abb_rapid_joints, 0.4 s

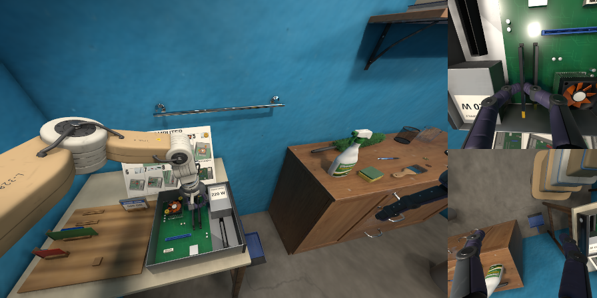R joints 158 50 -133 122 -81 39 59, 300 -365 1109, 0 0 -100, 0 100 0, 126, tips 0 -74 146, 0 74 147. L joints 92 14 -112 81 -64 2 85, 438 153 841, 6 -6 -100, -30 95 -7, 0, tips 0 8 145, 0 -7 146. Torso joints 512. Base. Camera 107 8 1395, 79 9 -61, 11 -99 0
T_ROB_R: MoveAbsJ [157.9,49.6,-133.5,122.1,-81.5,39.0,59.4], vmax, fine, tool0;
T_ROB_R: g_MoveTo 126.1;
T_ROB_R: Set_thumb [0.0,-74.4,146.1];
T_ROB_R: Set_index [0.0,73.7,146.7];
T_ROB_L: MoveAbsJ [92.0,14.5,-112.4,81.4,-63.8,2.2,85.2], vmax, fine, tool0;
T_ROB_L: g_MoveTo 0.0;
T_ROB_L: Set_thumb [0.0,8.4,145.2];
T_ROB_L: Set_index [0.0,-7.5,146.3];
Set_torso [511.7];
Set_base [0.0,0.0,0.0];

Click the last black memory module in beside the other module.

T_ROB_R: Set_index [0.0,73.6,146.8];
T_ROB_L: MoveAbsJ [91.3,14.0,-112.7,80.4,-63.3,1.9,84.7], vmax, fine, tool0;
T_ROB_L: Set_thumb [0.0,-14.2,132.3];
T_ROB_L: Set_index [0.0,25.4,124.4];
